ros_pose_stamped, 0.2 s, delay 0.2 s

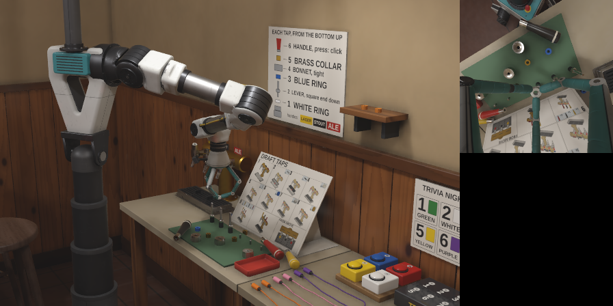R 330 -333 128, 0 0 -100, 100 2 0, 16, tips 0 -15 167, 12 7 167, -13 7 167. Base. Camera -1595 -1310 882, 87 42 -25, 43 -90 0
pose: {position: {x: 0.3299, y: -0.3327, z: 0.1275}, orientation: {x: -0.699, y: -0.715, z: -0.001, w: 0.001}}
gripper: {position: 0.0162}
thumb: {thumb_x: 0.0000, thumb_y: -0.0147, thumb_z: 0.1668}
index: {index_x: 0.0117, index_y: 0.0068, index_z: 0.1671}
middle: {middle_x: -0.0134, middle_y: 0.0074, middle_z: 0.1672}
base: {forward: 0.0000, left: 0.0000, turn_left: 0.000}

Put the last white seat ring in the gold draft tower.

pose: {position: {x: 0.4246, y: -0.2892, z: 0.1706}, orientation: {x: -0.639, y: -0.769, z: 0.001, w: -0.001}}
gripper: {position: 0.0014}
thumb: {thumb_x: 0.0000, thumb_y: -0.0124, thumb_z: 0.1658}
index: {index_x: 0.0091, index_y: 0.0050, index_z: 0.1653}
middle: {middle_x: -0.0107, middle_y: 0.0058, middle_z: 0.1660}
